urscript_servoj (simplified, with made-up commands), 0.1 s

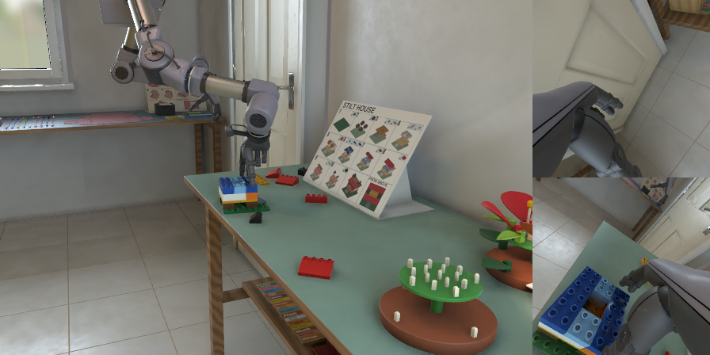R joints 10 38 63 71 -94 -113, 354 -480 83, -1 -1 -100, -9 100 0, 96, tips 15 -12 123, 26 105 124, 5 106 125, -11 40 66, -27 37 59. L joints -29 11 126 -4 -89 -1, 218 358 152, -47 26 -85, -88 -3 48, 96, tips 15 12 123, 26 -105 124, 5 -106 125, -16 -106 122, -39 -101 104. Torso joints 576. Base. Camera 254 -1757 428, 11 96 -26, 99 -12 0
right: servoj([0.1811, 0.6547, 1.1026, 1.2461, -1.6355, -1.9794])
right: rq_move(0)
right: set_thumb([0.015, -0.012, 0.123])
right: set_index([0.026, 0.105, 0.124])
right: set_middle([0.005, 0.106, 0.125])
right: set_ring([-0.011, 0.040, 0.066])
right: set_little([-0.027, 0.037, 0.059])
left: servoj([-0.5003, 0.1971, 2.2012, -0.0659, -1.5566, -0.0167])
left: rq_move(0)
left: set_thumb([0.015, 0.012, 0.123])
left: set_index([0.026, -0.105, 0.124])
left: set_middle([0.005, -0.106, 0.125])
left: set_ring([-0.016, -0.106, 0.122])
left: set_little([-0.039, -0.101, 0.104])
set_torso([0.576])
set_base([0.000, 0.000, 0.0000])

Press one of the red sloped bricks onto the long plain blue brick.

right: servoj([0.1405, 0.6760, 1.2209, 1.2886, -1.6412, -1.8814])
right: rq_move(28)
right: set_thumb([0.015, -0.001, 0.124])
right: set_index([0.025, 0.098, 0.126])
right: set_middle([0.005, 0.099, 0.125])
right: set_little([-0.027, 0.037, 0.060])
left: servoj([-0.5003, 0.2003, 2.2013, -0.0627, -1.5576, -0.0150])
left: set_little([-0.040, -0.102, 0.103])
set_base([0.000, 0.000, 0.0001])
